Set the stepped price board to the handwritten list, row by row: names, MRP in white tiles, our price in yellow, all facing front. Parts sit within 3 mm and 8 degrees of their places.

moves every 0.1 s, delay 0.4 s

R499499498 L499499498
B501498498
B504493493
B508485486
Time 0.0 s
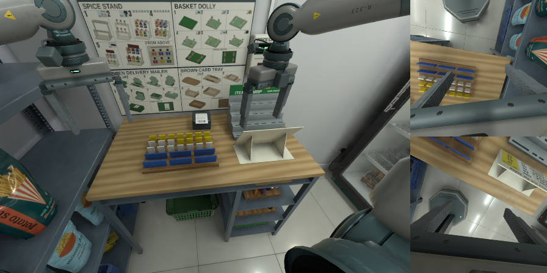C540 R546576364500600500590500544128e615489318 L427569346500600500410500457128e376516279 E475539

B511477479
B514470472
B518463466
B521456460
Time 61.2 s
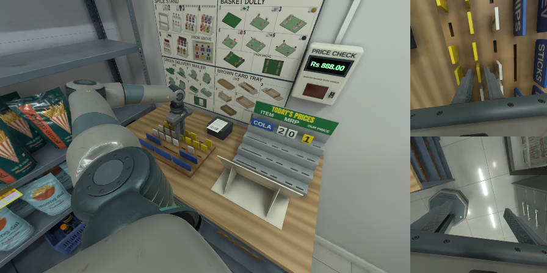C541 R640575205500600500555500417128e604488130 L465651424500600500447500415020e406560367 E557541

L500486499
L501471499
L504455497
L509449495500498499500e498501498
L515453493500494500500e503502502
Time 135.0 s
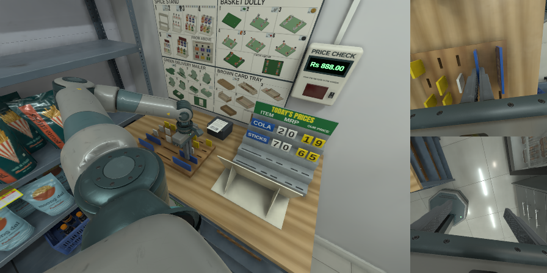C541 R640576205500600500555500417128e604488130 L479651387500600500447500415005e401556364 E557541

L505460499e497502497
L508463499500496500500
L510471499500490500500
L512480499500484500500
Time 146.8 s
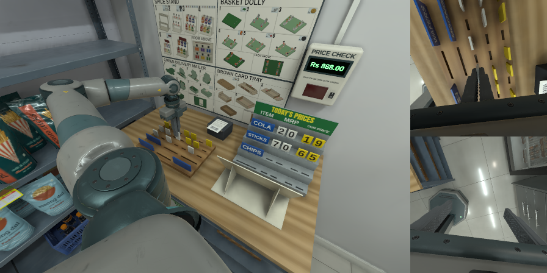C541 R640576205500600500555500417128e604488130 L465634412500600500566500575005e398556360 E557541

L534491487500524500500
L535493488500524500500
L534494488500524500500
L533494488499525500500
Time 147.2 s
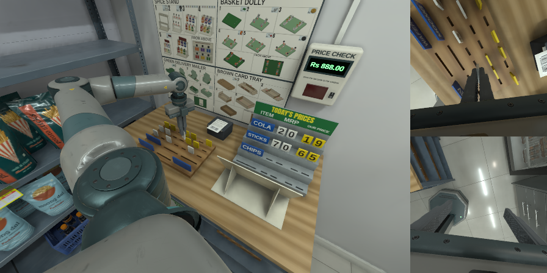C541 R640576205500600500555500417128e604488130 L474631409500600500584500554005e402556364 E557541

L532494488499525499500
L531494488500525499500
L531495489500524499500
L531495489500524500500
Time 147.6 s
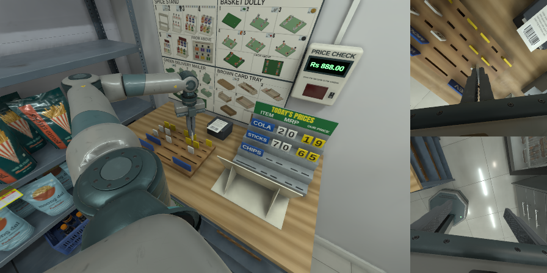C541 R640576205500600500555500417128e604488130 L485629405499600500596501529005e408555369 E557541

L531495489500524500500
L532495488500525500500
L531494488500525499500
L531494488500525499500
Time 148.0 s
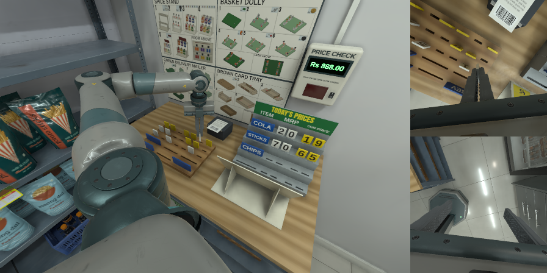C541 R640576205500600500555500417128e604488130 L495627402500600500600500502005e415555374 E557541

L531494488500525499500
L531495488500525500500
L531495489500524500500
Re501501501 L531495489500524500500e531497512
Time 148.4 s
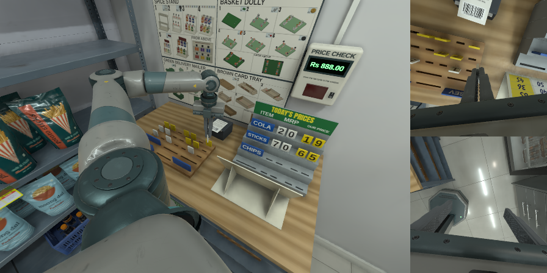C541 R640576205500600500555500417128e603488130 L506626399500600500597500474005e423555379 E557541

L532494489500524500500
L531494489500525500500
L531494488500525499500
L531495488500525499500
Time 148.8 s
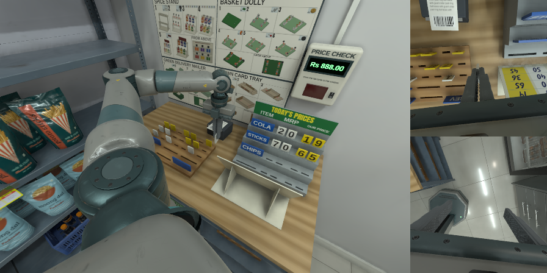C541 R640576205500600500555500417128e603488130 L516625395500600499586500448005e432555383 E557541

L531495488500525499500
L531495489500524500500
L531494489500524500500
L531494489501524500500
